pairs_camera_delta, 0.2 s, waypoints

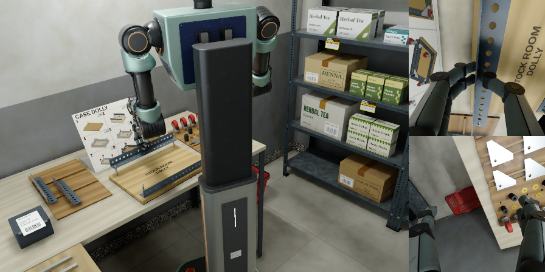R 149 -217 1869, 6 89 46, -94 21 -28, 126, tips 0 -75 146, 12 74 147, -12 74 147. L -297 55 1682, 5 90 44, 69 29 -66, 0, tips 0 6 145, 12 -6 146, -12 -6 146. Base. Camera 895, -6 -89 -46

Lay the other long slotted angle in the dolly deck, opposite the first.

R: position x=+0 y=+0 z=+0 rotation rx=+0.1 ry=+0.0 rz=+0.0 index index_x=+0 index_y=+0 index_z=+0 middle middle_x=+0 middle_y=+0 middle_z=+0 | L: position x=+0 y=+4 z=+2 rotation rx=-0.1 ry=-0.3 rz=+0.1 thumb thumb_x=+0 thumb_y=-21 thumb_z=-12 index index_x=+0 index_y=+16 index_z=-9 middle middle_x=+0 middle_y=+17 middle_z=-9 | base forward=+0 left=+0 turn_left=+0.0
